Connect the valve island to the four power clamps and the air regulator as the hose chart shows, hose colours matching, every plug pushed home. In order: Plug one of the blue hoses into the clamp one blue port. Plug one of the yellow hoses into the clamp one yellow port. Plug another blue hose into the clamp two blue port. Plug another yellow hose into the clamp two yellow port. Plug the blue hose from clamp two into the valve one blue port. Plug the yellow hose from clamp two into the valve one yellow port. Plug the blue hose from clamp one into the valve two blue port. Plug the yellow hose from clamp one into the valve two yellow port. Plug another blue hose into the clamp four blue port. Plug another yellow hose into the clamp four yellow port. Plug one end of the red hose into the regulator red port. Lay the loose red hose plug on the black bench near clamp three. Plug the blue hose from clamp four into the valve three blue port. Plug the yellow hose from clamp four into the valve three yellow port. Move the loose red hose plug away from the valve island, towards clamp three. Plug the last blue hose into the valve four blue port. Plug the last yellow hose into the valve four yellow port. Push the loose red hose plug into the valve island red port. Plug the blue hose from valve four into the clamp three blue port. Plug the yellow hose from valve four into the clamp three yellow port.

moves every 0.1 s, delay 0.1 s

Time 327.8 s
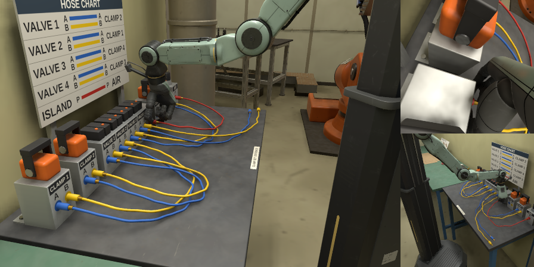C523 R458608519476590464547543578012t521534629i523579630m508552584r487548575e540528483

Rt502500500
hold
Rt503500501
R501497501
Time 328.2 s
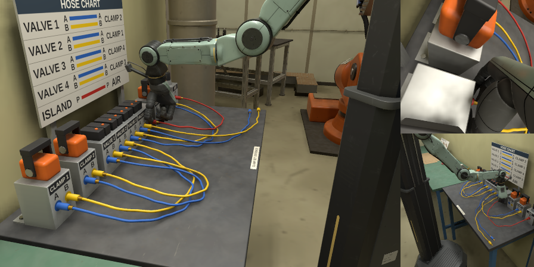C523 R458608519476590464546543578012t521535629i523578631m508552589r487548579e540528482

R507490504
R516483508500502499500t502499500m500501501
R528486513502507499500t500500499
R538492518504512498500t499500500
